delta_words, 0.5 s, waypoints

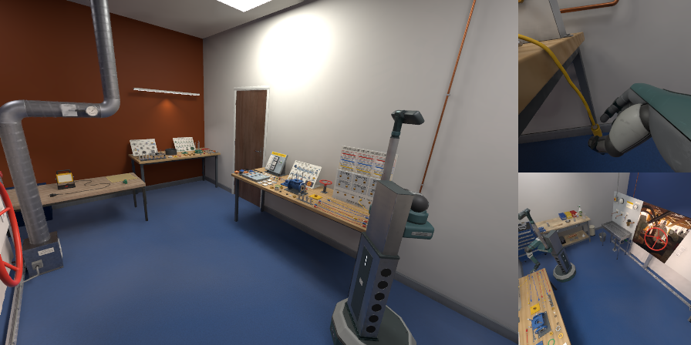R 1181 1054 1716, -27 68 68, 94 3 35, 17, tips 15 25 125, 15 70 126, 7 43 74. Base. Camera 1711, 2 28 96, 100 -5 0

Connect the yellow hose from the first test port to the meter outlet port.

R right 9 down 27 away 17 tipaway 0 open 1i500501501m500500500 B500500500
